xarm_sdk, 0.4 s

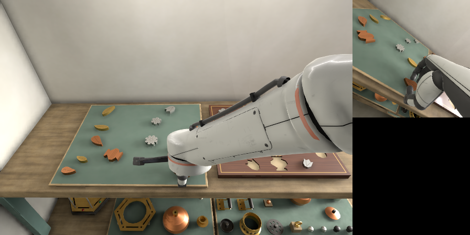R 378 311 16, 0 1 -100, 98 18 0, 10, tips 24 43 155, 25 87 157, 9 62 105, -14 57 94, -30 56 85. Base. Camera -35 213 605, 74 19 -65, 22 -97 -4
arm.set_servo_cartesian([378.1, 310.7, 15.6, 180.0, -0.3, 100.3])
arm.set_gripper_position(62)
arm.move_thumb(24.5, 43.0, 155.2)
arm.move_index(25.4, 86.9, 157.0)
arm.move_middle(9.0, 61.6, 105.0)
arm.move_ring(-13.8, 57.3, 93.9)
arm.move_little(-30.5, 55.7, 84.7)
base.move(0.0, 0.0, 0.0)

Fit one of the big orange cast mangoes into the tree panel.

arm.set_servo_cartesian([378.9, 310.5, 18.4, 180.0, -0.3, 100.3])
arm.set_gripper_position(0)
arm.move_thumb(25.3, 54.9, 149.7)
arm.move_index(27.1, 74.4, 150.5)
arm.move_middle(9.0, 61.6, 101.0)
arm.move_ring(-13.8, 57.3, 89.9)
arm.move_little(-29.5, 56.7, 80.7)
base.move(-0.1, 0.1, 0.0)
